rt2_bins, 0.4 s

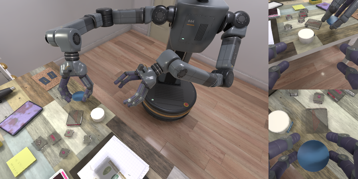R 658 -578 66, 47 9 -88, 22 -98 2, 52, tips 22 -35 175, 22 36 176, -22 40 176, -22 -41 176. L 606 -361 84, 47 -73 -50, -84 -54 0, 108, tips 22 63 176, 22 -64 176, -22 -63 176, -22 63 176. Camera 1015 -267 609, -64 -7 -77, -15 99 4

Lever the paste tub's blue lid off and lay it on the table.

0 127 125 107 130 127 120 132 128 117 128 128 139 127 128 139 132 128 118 132 128 128 128 128 128 128 74 128 128 128 128 128 128 128 128 128 128 128 128
